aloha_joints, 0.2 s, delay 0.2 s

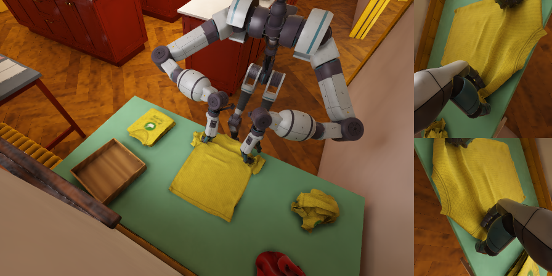R joints 83 43 -82 122 44 -93 43, 557 -126 35, -20 -44 -88, 84 38 -38, 45, tips 22 25 153, 30 91 154, 6 90 154. L joints 64 44 -59 123 37 -100 29, 559 176 35, -21 44 -87, -85 37 39, 45, tips 22 -25 153, 30 -91 154, 6 -90 155. Torso joints 484. Base. Camera 1180 193 974, -51 -26 -82, -48 88 2
[1.116, 0.776, -1.033, 2.150, 0.642, -1.739, 0.505, 0.38, 0.022, -0.025, 0.153, 0.030, -0.091, 0.154, 0.006, -0.090, 0.155, 1.446, 0.757, -1.431, 2.133, 0.762, -1.616, 0.750, 0.38, 0.022, 0.025, 0.153, 0.030, 0.091, 0.154, 0.006, 0.090, 0.154, 0.484, 0.000, 0.000, 0.000]

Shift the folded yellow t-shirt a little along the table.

[1.115, 0.785, -1.029, 2.162, 0.650, -1.746, 0.506, 0.38, 0.022, -0.025, 0.153, 0.030, -0.093, 0.154, 0.006, -0.091, 0.155, 1.448, 0.766, -1.426, 2.146, 0.771, -1.625, 0.750, 0.38, 0.022, 0.025, 0.153, 0.030, 0.091, 0.155, 0.006, 0.090, 0.154, 0.484, 0.000, 0.000, 0.000]
